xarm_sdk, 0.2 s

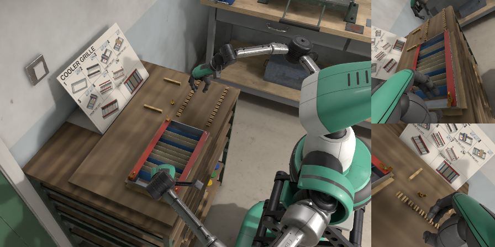R 577 -207 115, -2 -1 -100, 99 10 -2, 22, tips 15 28 125, 24 65 125, 6 65 125, -10 40 66, -22 39 60. L 491 285 116, 1 0 -100, -40 92 -1, 26, tips 13 -25 124, 24 -66 125, 6 -65 125, -10 -40 66, -22 -40 59. Base. Camera 229 778 1080, 25 -61 -75, -92 -40 1
right.set_servo_cartesian([576.7, -207.0, 114.6, -178.9, 0.3, 95.8])
right.set_gripper_position(194)
right.move_thumb(15.2, 28.4, 124.6)
right.move_index(23.9, 65.3, 125.4)
right.move_middle(6.5, 65.2, 124.8)
right.move_ring(-9.8, 40.1, 66.2)
right.move_little(-21.7, 39.3, 59.7)
left.set_servo_cartesian([491.1, 284.8, 115.7, -179.7, 0.4, -156.5])
left.set_gripper_position(226)
left.move_thumb(13.2, -25.3, 124.3)
left.move_index(24.4, -66.4, 125.3)
left.move_middle(6.3, -65.4, 125.4)
left.move_ring(-9.6, -40.2, 65.6)
left.move_little(-21.7, -39.8, 58.9)
base.move(0.0, 0.0, 0.0)

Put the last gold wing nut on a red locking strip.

right.set_servo_cartesian([624.8, -189.3, 88.3, -180.0, 0.0, 104.3])
right.set_gripper_position(193)
right.move_thumb(15.4, 28.4, 124.8)
right.move_middle(6.5, 64.7, 124.7)
right.move_ring(-10.0, 40.3, 66.1)
right.move_little(-21.5, 38.5, 59.7)
left.set_servo_cartesian([516.8, 309.0, 143.1, -178.9, -0.1, -157.9])
left.set_gripper_position(199)
left.move_thumb(14.5, -27.5, 124.4)
left.move_index(24.0, -66.5, 125.1)
left.move_middle(6.3, -64.6, 125.3)
left.move_ring(-9.6, -40.2, 65.9)
left.move_little(-21.5, -39.4, 59.2)
base.move(-0.1, -0.2, 0.0)
